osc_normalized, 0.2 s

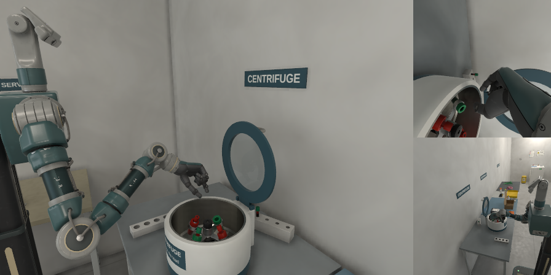R 510 -284 202, 28 -61 -74, 91 42 0, 16, tips 15 25 124, 15 69 125, 6 43 73, -10 40 66, -22 39 60. Base. Camera 132 -966 605, 49 83 -25, 86 -51 -3

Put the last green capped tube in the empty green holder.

[0.313, 0.153, -0.051, -0.142, -0.024, -0.217, 0.67, 0.000, 0.000, 0.000, 0.000, 0.000, 0.000, 0.000, 0.000, 0.000, 0.000, 0.000, 0.000, 0.000, 0.000, 0.000, 0.000, 0.000, 0.000]
